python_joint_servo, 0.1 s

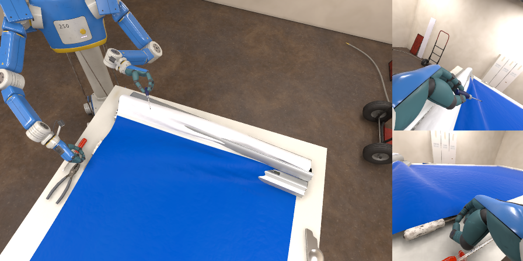R joints 56 33 -46 53 83 -41 19, 756 -96 28, -6 57 -82, 100 10 -1, 0, tips 17 37 106, 19 53 108, 6 44 68. L joints 32 33 -24 121 -25 -102 135, 634 263 243, 94 0 -34, 0 -100 0, 7, tips 15 -36 124, 23 -59 124, 7 -58 125. Torso joints 663. Base. Camera 1430 187 1161, -48 21 -85, 34 94 4
right.servo_j([0.975, 0.568, -0.798, 0.928, 1.445, -0.720, 0.325])
right.gripper.move(0.000)
right.move_thumb(0.017, 0.037, 0.106)
right.move_index(0.019, 0.053, 0.108)
right.move_middle(0.006, 0.044, 0.068)
left.servo_j([0.553, 0.575, -0.422, 2.103, -0.436, -1.785, 2.350])
left.gripper.move(0.007)
left.move_thumb(0.015, -0.036, 0.124)
left.move_index(0.023, -0.059, 0.124)
left.move_middle(0.007, -0.058, 0.125)
torso.move(0.663)
base.move(0.000, 0.000, 0.000)

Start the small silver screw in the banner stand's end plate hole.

right.servo_j([0.991, 0.608, -0.799, 1.002, 1.414, -0.746, 0.410])
right.move_thumb(0.018, 0.039, 0.105)
right.move_index(0.019, 0.052, 0.107)
left.servo_j([0.553, 0.575, -0.422, 2.104, -0.436, -1.785, 2.350])
left.gripper.move(0.000)
left.move_thumb(0.016, -0.055, 0.117)
left.move_index(0.021, -0.047, 0.119)
left.move_middle(0.005, -0.050, 0.122)
